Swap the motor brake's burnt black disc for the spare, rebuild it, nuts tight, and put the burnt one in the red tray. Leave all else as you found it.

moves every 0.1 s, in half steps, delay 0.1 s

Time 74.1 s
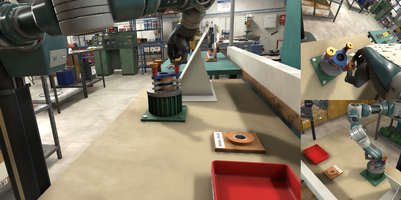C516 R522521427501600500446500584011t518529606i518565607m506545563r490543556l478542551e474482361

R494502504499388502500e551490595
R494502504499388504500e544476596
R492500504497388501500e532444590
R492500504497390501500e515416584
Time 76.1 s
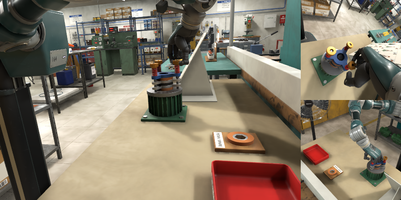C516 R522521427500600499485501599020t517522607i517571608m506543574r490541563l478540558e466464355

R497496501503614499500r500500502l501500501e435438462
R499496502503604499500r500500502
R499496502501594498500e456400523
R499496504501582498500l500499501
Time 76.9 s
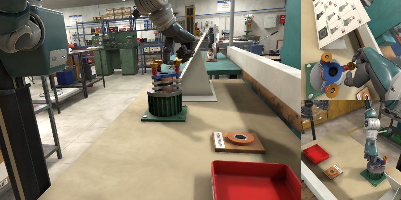C516 R521521427499600500586500552020t517522607i517571608m506543574r490541566l478539560e450431364

R497498501498554499500e505486523
R497496503498564499500e515502512
R497498503501574498500e527522503
R499500504501584498500e544540503
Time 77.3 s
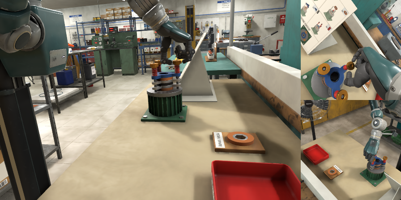C516 R521521426499600500599501517020t517522607i517571608m506543575r490541566l478539560e451430366

R499500504500600500500e562552516
R496500505500612500500e565534551
R494500504500618500500
R494498506498620499500t501505500i501496500
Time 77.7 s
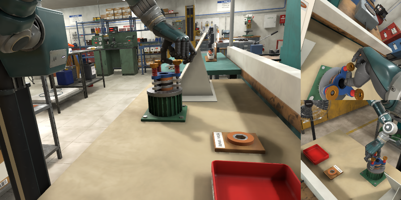C516 R521521426500600501579500439020t517522607i517571608m506543575r490541566l478539560e464438375

R494500506497620501500i501495500
R494502506499602502500i500495500e544530562
R497502503499558502500t500500499i500499500e528528529
R497500501499520502500t500508497i501491496m500500498r500500499l501501499
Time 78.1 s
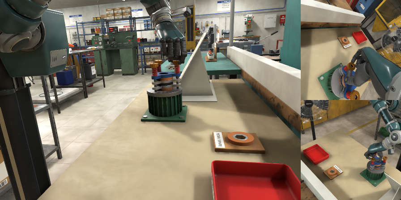C516 R521521427500600500524500403014t517526606i517567608m506543575r490541566l478539560e472442388

Rt502520491i504481489m500500497r500500497l501500497
Rt504529485i506475483m500500497l501500497
R497500501500484500500t503524487i505479486m500500497r500500497l501500497
R498500499502444501500i504478487m500500497r500500497l501500497
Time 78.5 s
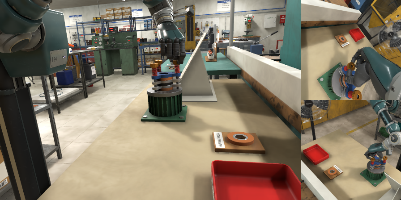C516 R520521427500600499526499403010t518529606i518564606m507544571r490540562l479539556e472442388

R500498500502408501500t501521490i504480490m500500497
R501498498502392501500t500519491i503482491m500500497r500500497l500500498e462496416
R501500498502388501500t500516493i503484493m500500497l500500498
R502502501502388501500t501513494i499487494m500500497r500501497e455520399
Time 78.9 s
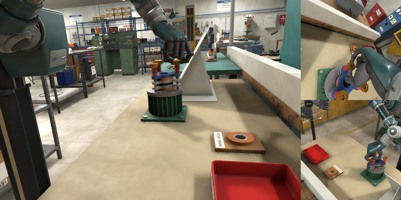C516 R520521426500600500583500444009t515529607i526563607m507544567r490540559l479539553e465441372

R503502503502390501500t503510495i494491495m500500497l500501498
R502502501499392502500t502507497i497493497m500500497e454540407
R500502500500396500500t501505498i499495498m500501498r499501499
R500502500502408501500t499504498l500501499e468540440
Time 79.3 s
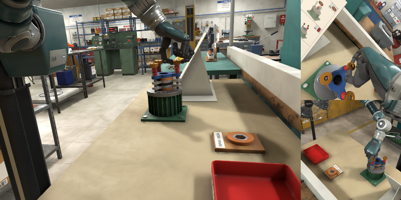C516 R521521427500600499599500517011t519528607i518565607m507544563r490541557l479540552e457448354

R502502501502416501500t499503498m500501499r500501499
R501502503502420501500t499504498r500501499l500501499e491554461
R501502503502422501500t499505498i501494498r500501499e504584463
R501504503502422501500i501493497e516602472
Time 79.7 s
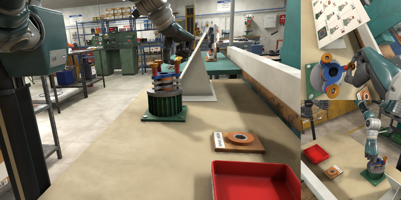C516 R521520427501600499573500568011t519528606i518565607m507545562r490542556l478541551e455459346

R499504504501416503500t499506497e528614487
R499504504501408503500e540608508
R499504504501400503500t499507497i502491497
R497504503501394503500t499508497
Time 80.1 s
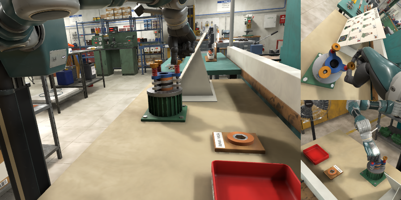C516 R522520427501600499518501598011t519529606i518565607m507545562r490543556l478542551e462478347

R496502505501390503500t499508497i502490497
R496502505501388504500i501490496
R494504504501386504500e563500590
R494502504501388503500
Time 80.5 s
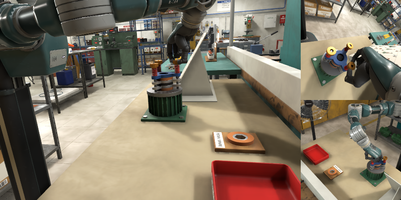C516 R522520427501600500443500582011t518529606i518565607m507545562r490543556l478542551e474482362

R494500504499388502500t500507497i502491497e548488593
R494502504499388502500e539468592
R494500504497388501500e527432590
R492500504497392501500e512410585
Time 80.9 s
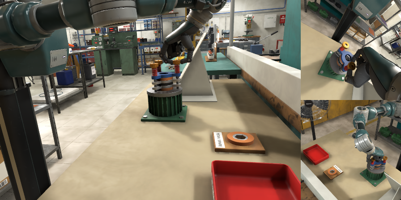C516 R521521428501600501402501517011t518529606i518565607m507545562r490543556l478542551e482475380

R493498502497392501500e500410577
R494498500499392502500e495428562
R494498500499408502500t499504498i500494498
Rt500501500i500499500
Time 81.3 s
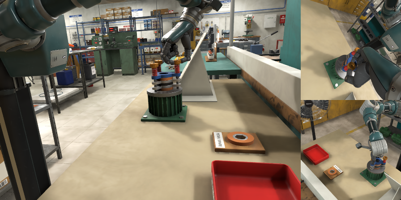C516 R521521428500600500412500453011t518529606i518565607m507545562r490543556l478542551e482461390

R497500501500506500500t500499500i500501500e502500507
R497500501500562500500t500498499e502510494
R497502503498602499500i500502499
R499502502498618499500t500497500i500502500e495518456
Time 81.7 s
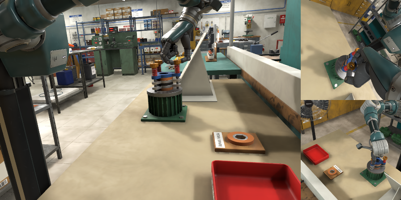C516 R521521428500600500403500477014t518526606i518566607m507545562r490543556l478542551e482461389

R500500500500622500500t499495500i499505500m500499503r500499502l500499502
R499498502501622498500m500499506r500499503l500499503
R499500502500622500500t499498500r500500505l501498506e466530399
R501498503502622501500m500500506r500500505l500500504e456534391
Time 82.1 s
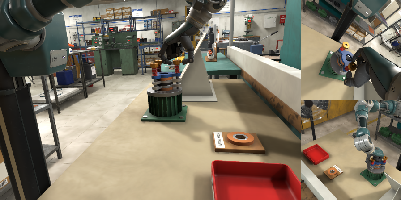C516 R521521427501600499412501548020t517522606i517571607m507544567r490542558l478540553e479462378

R502498501502622501500m500500506r500499503l500500502
R502494501501622498500r500500502l500500502
R499494502501620498500m500500503r500500502e429468424
R497496501503618499500r500500502
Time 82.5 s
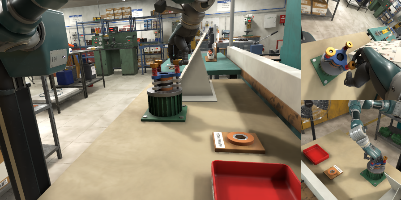C516 R522521427500600498489502599020t517522606i517571607m507544574r490542563l478540557e465463354

R497496501503614499500r500500502l501500502e435434467
R499496502503604499500
R499494504501592498500r500499501e458394530
R499496504501580498500r500499501l500499501
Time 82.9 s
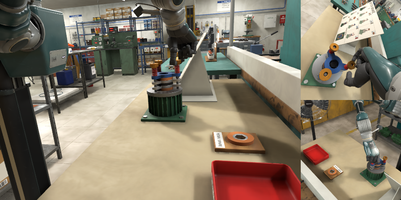C516 R522521427499600499552501585020t517522606i517571607m507544574r490541565l479540559e456452351

R497494501501566498500e474400567
R496496501501556498500e485438550
R498498499501550498500e493468531
R498498499500550500500e499480527
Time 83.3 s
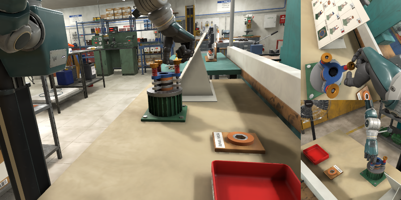C516 R521521427500600500584500554020t517522606i517571607m507544574r490540566l478539560e450432363

R497498501500556500500e507488524
R496498505498568499500e518506510
R498500506499576497500e531526502
R499500504501586498500e547542504
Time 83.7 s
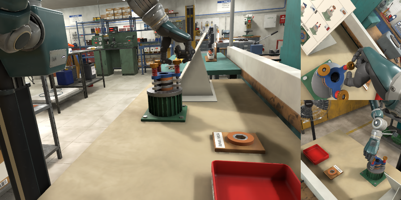C516 R521521426500600500600500507020t517522606i517571607m507544574r490540566l478539560e453432367

R497498503500602500500e563548520
R495498502500614500500
R494500504500618500500
R495500507498620499500t500505500i500496500
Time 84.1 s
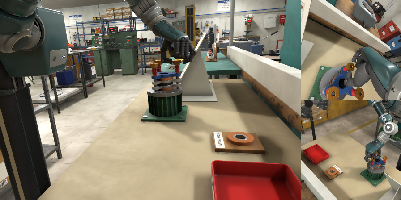C516 R521520426501600501576500436020t517522606i517571607m507544574r490540566l478539560e464437377

R494500506499620502500
R494500506499594502500i500496500e542532555
R495500502499548502500t500498500i500500501e524528521
R496502501499514502500t501505498i501494498m500500499r500500499l501501499
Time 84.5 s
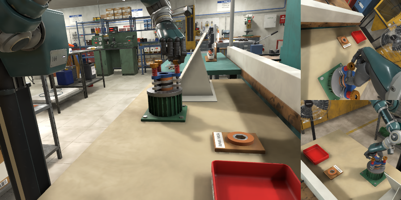C516 R520521427500600500524500403015t517526606i517567607m507544574r490540566l478539560e472441388

R497500501t502517493i503483491m500500497r500500497l501500497
Rt503528487i505475484l501500497
Rt503528485i505476484m500500497r500500497
R500500500500478500500t503527486i505476485m500500497r500500497l501500497
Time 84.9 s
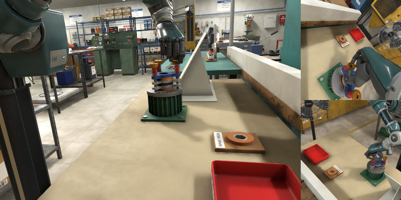C516 R520520427500600500523500403011t517528606i518565607m507544571r490540563l479539557e472442388

R500500500500436500500t503525488i504478487m500500497
R501502498500402500500t503521489i504480488m500500497r500500497l500500498e470492430
R503502499500390500500t502518491i503482490m500500497r500500497l500500498
R503502499499388502500t502515492i503485492m500500497l500500498e458510404
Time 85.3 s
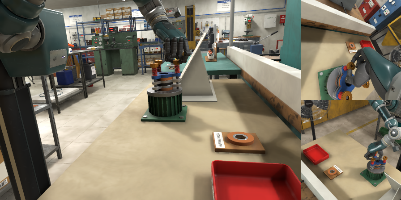C516 R520520427500600500572500431011t517528607i518565607m507544567r490540559l479539554e467440376

R503502499499388502500t501513494i502488494m500500497r500501498l500501498
R502504501500388500500t501511495i502490495m500500497e452532402
R502504501502390501500t500510496i502491496m500501498l500501499
R501504503502398501500t500508497i502492497r499501499l500501499
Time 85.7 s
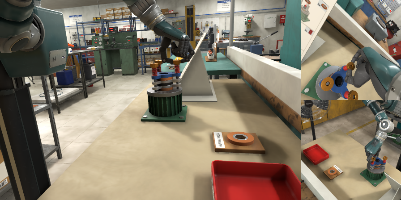C516 R521520426499600500600501502011t518528606i518565607m507544563r491541557l479540552e458446357

R501504503500408500500i501492497m500501499e472542441
R499504502501416498500r499501499l500501499
R499504504502418501500r500502499e494560462
R499504504502420501500e508590465
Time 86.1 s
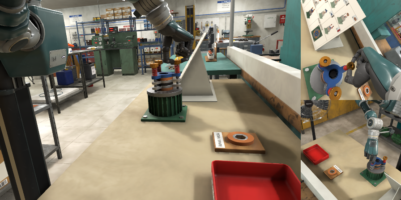C516 R521520427500600499581501559012t518528606i518565607m507545562r490542556l478541551e454455347

R499504504502420501500e518606473
R499504504502414501500e529614489
R498506506502404501500e540600512
R496506505502396501500
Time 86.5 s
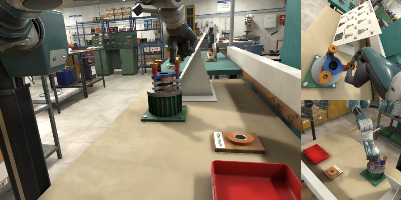C516 R522520427500600500532500595012t518528606i518565607m507545562r490543556l478541551e460476346

R496506505502390501500
R494506504500388500500t500509496i502490496
R494504504500388500500
R494504504499388502500e562498590
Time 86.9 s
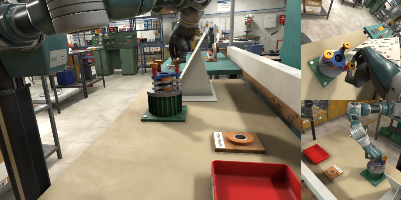C516 R522520427501600500457501590012t517528606i518565607m507545562r490543556l478541551e472482358

R492504504501388503500i502489496
R492504504499388502500e546484593
R492504504499386502500e536466591
R492502504500388500500e524430587
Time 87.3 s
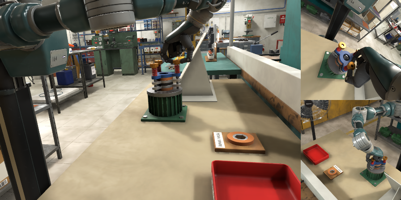C516 R521520428500600500406500533011t517529606i518564607m507545562r490543556l478541551e481478377

R493500502500390500500e509406582
R494500500500392500500i501491497e499408574
R494500498500390500500e498432561
R494496498500412500500t500507497i501492497
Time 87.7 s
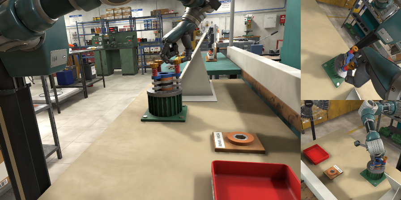C516 R521520428500600501409500458011t517529606i518565607m507545562r490543556l478541551e482461391

R496490501498454499500i501493497e496478518
R497482501t500506497e495480513
R497474501500498500500t500505498i501494498e493474514
R497474501t500504498e493478513
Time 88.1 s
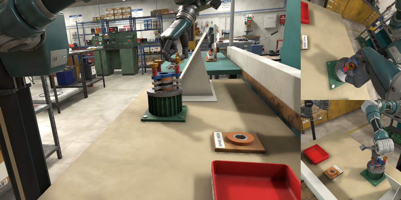C516 R520517427500600500420500440011t517529606i517565608m507545562r490543556l478541551e480455393

R499480504e496486511
R499490504i501494497
Rt500503498
R497498501
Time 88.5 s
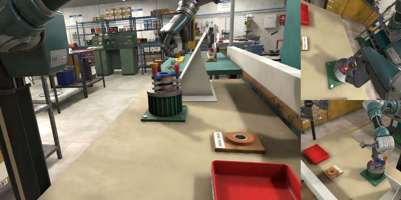C516 R520515427500600500420500440011t517529606i517565608m507545562r490543556l478541551e479453394

hold
Rt500505498i501492497
R486500493500522500500
R462500476498562499500i502492496e486496449
R444500461500596500500e471490413
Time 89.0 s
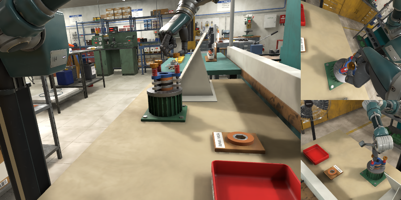C516 R517515425500600500410500456011t517529606i518565608m507545562r490543556l478541551e478453389

R435498456500610500500e459500383
R433498455500612500500e445518362
R433498455500614500500t501506497i501491496e428534349
R432500457502614501500e409546349
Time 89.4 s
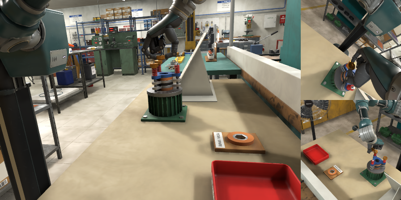C516 R505515416501600499406501533011t517529606i518565607m507545562r490543556l478541551e467455362

R432502457502614501500e389550357
R433510455500614500500e370544371
R433518455500614500500e355540389
R434538458502612501500e347550405
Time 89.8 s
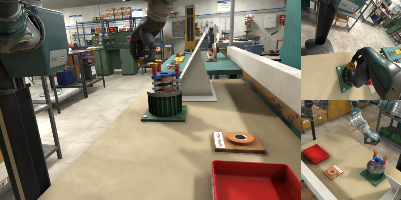C516 R491517406500600499459501591011t518528606i518565607m507545562r490543556l478541551e442463336

R436558460502606501500e349578423
R446580468500590500500e369588445
R461596478500564500500e407580469
R477606488500538500500
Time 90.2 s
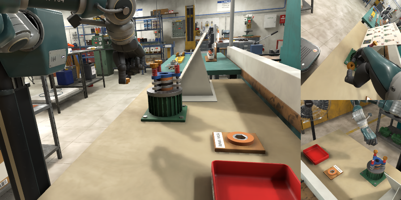C516 R481533399500600500521500598011t518528606i518565607m507545562r490543556l478541551e416479323

R489612496500518500500
R494606500
R496596501498500499500
R497570501
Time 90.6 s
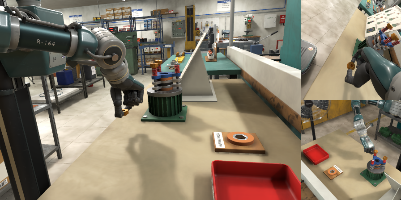C516 R480555398499600500529500596011t518528606i518565607m507545562r490543556l478541551e417483323

R497538503
hold
R497500501
hold
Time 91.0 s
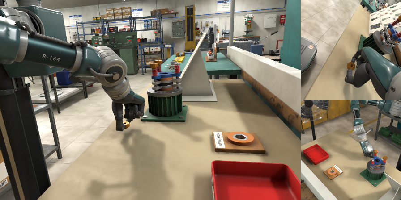C516 R479560398500600500529500596011t518528606i518565607m507545562r490543556l478541551e418484323

hold
hold
R499508502
R499518504
R499522504
